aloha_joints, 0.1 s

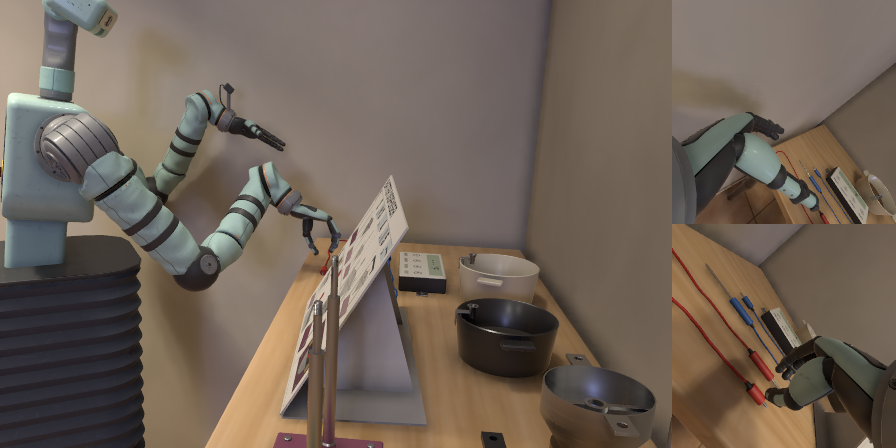R joints 42 11 -20 99 22 -129 90, 568 -191 57, 12 -26 -96, 85 -46 23, 23, tips 13 21 104, 18 57 105, 3 57 105. L joints 48 23 -3 121 68 -110 144, 554 109 273, 40 -86 -31, -79 -49 36, 81, tips 13 10 103, 18 -89 104, 3 -89 105. Torso joints 243. Base. Camera -43 -1411 438, 45 86 -23, 89 -46 4
[0.842, 0.396, -0.045, 2.110, 1.189, -1.928, 2.506, 1.00, 0.013, 0.010, 0.103, 0.018, -0.089, 0.104, 0.003, -0.089, 0.105, 0.730, 0.199, -0.346, 1.734, 0.383, -2.246, 1.570, 0.28, 0.013, 0.021, 0.104, 0.018, 0.057, 0.105, 0.003, 0.057, 0.105, 0.243, 0.000, 0.000, 0.000]

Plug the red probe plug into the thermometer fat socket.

[0.843, 0.397, -0.044, 2.110, 1.190, -1.929, 2.507, 1.00, 0.013, 0.010, 0.103, 0.018, -0.089, 0.104, 0.003, -0.089, 0.105, 0.760, 0.148, -0.278, 1.642, 0.429, -2.301, 1.550, 0.28, 0.013, 0.022, 0.105, 0.018, 0.057, 0.106, 0.003, 0.057, 0.105, 0.243, 0.000, 0.000, 0.000]
